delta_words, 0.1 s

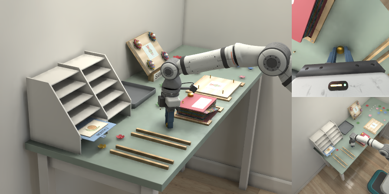R 113 810 1650, 0 100 0, 22 0 -98, 24. Base. Camera 823, 1 39 92, 100 -3 0

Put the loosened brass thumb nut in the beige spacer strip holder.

R right 0 open 15 B500500500
